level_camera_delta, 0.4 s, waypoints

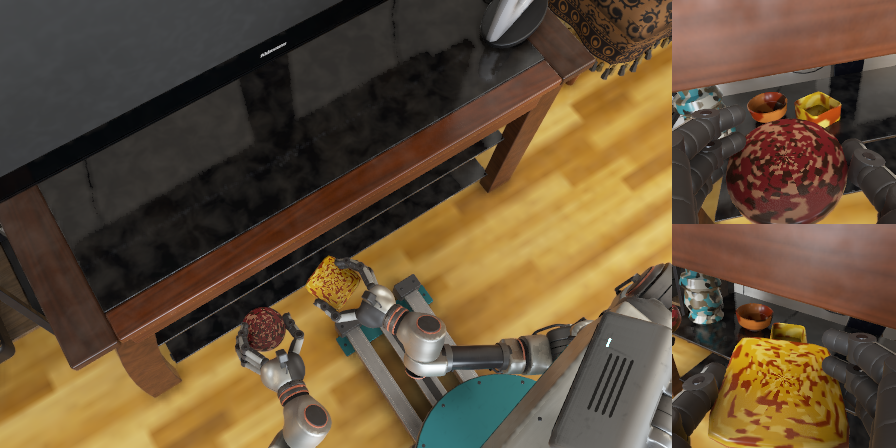R -3 1398 415, -79 24 57, 53 -20 82, 76, tips 0 -56 145, 23 38 146, 0 38 146, -23 51 146. L -154 1400 313, -43 24 87, 90 20 39, 76, tips 0 56 145, 23 -38 146, 0 -38 146, -23 -51 146. Base. Camera 1891, 0 93 37, 100 0 0

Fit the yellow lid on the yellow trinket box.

R500592500500500500485t500508501i500500500m500500500r500489500 L500592500500500500485t500493501i500499500m500499500r500511500 B500500500
